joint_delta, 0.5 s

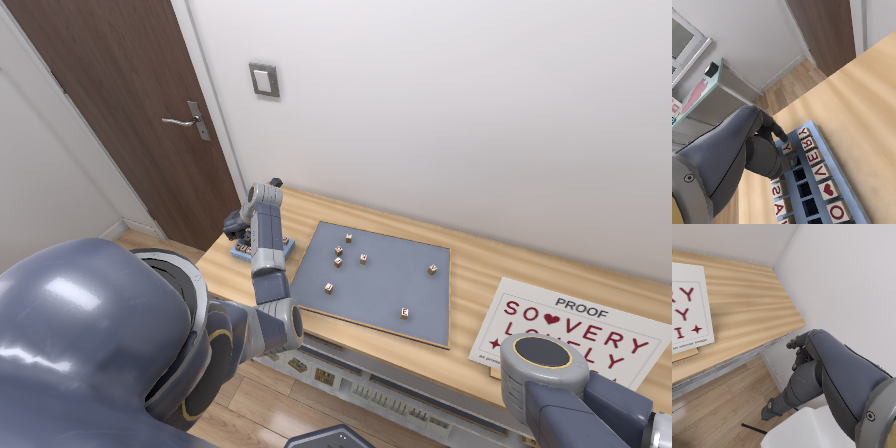R joints -13 59 71 127 -42 -99 -45, 334 -444 257, 0 0 -100, 68 -73 0, 72, tips 15 -12 123, 15 106 124, 6 44 75, -10 40 66, -22 39 60. L joints 20 31 24 69 -44 -80 61, 421 566 49, 0 0 -100, 23 -97 0, 14, tips 15 -27 125, 15 -67 125, 6 -44 72, -10 -39 63, -22 -40 57. Torso joints 640. Base. Head 32 47. Camera 101 43 701, 58 36 -73, 53 -85 0

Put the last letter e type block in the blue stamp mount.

R500500500500500500500499t500500500i500500500m500500500r500500500l500501501 L444400475688608487321499t500500500i500501500m500500502r500499503l500500503 B500500500
